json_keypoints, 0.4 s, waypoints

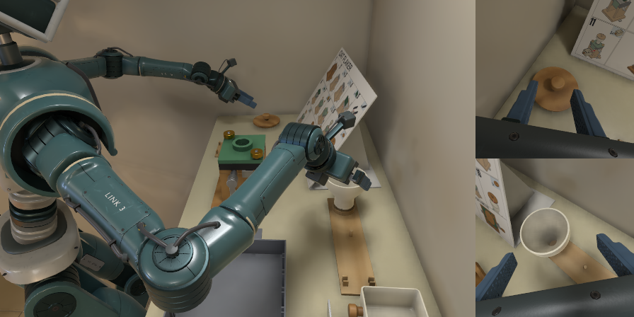R 545 -393 155, 68 19 -71, 23 -97 -4, 110. L 701 194 90, 74 -29 -61, -37 -93 -1, 46. Base. Camera 34 -861 618, 42 74 -52, 85 -53 -8
{"right": {"points": [462.7, -415.6, 239.3, 530.0, -330.0, 157.0, 559.6, -456.5, 152.3]}, "left": {"points": [613.1, 229.2, 163.4, 689.0, 163.6, 89.8, 713.6, 224.7, 90.2]}, "base": [0.0, 0.0, 0.000]}

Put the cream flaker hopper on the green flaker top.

{"right": {"points": [496.6, -365.4, 251.8, 566.8, -291.5, 161.0, 581.7, -420.6, 160.5]}, "left": {"points": [613.3, 229.5, 163.1, 689.2, 163.8, 89.6, 713.9, 224.9, 90.0]}}
